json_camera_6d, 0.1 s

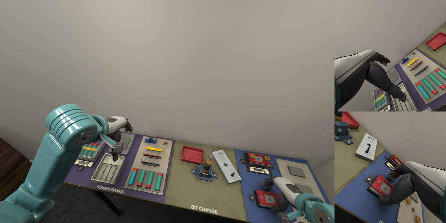R 376 309 516, 0 73 69, 20 -68 71, 56, tips 15 9 125, 24 80 126, 7 80 125. L -152 104 486, 0 73 68, -18 67 -72, 96, tips 15 12 123, 21 -106 124, 4 -106 125. Base. Camera 1412, 0 -73 -69
{"right": {"position": [0.376, 0.309, 0.516], "rotation": [-0.981, -0.133, 0.143, 0.195, -0.675, 0.711], "gripper": 0.056, "thumb": [0.015, 0.009, 0.125], "index": [0.024, 0.080, 0.126], "middle": [0.007, 0.080, 0.125]}, "left": {"position": [-0.152, 0.104, 0.486], "rotation": [0.984, 0.119, -0.130, -0.177, 0.668, -0.723], "gripper": 0.096, "thumb": [0.015, 0.012, 0.123], "index": [0.021, -0.106, 0.124], "middle": [0.004, -0.106, 0.125]}, "base": [0.000, 0.000, 0.000]}

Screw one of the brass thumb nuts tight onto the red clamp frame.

{"right": {"position": [0.376, 0.309, 0.516], "rotation": [-0.981, -0.133, 0.143, 0.195, -0.675, 0.712], "gripper": 0.054, "thumb": [0.015, 0.012, 0.125], "index": [0.024, 0.081, 0.126], "middle": [0.007, 0.081, 0.125]}, "left": {"position": [-0.152, 0.104, 0.486], "rotation": [0.984, 0.119, -0.130, -0.177, 0.668, -0.723], "gripper": 0.096, "thumb": [0.015, 0.012, 0.123], "index": [0.021, -0.106, 0.124], "middle": [0.004, -0.106, 0.125]}, "base": [0.000, 0.000, 0.000]}
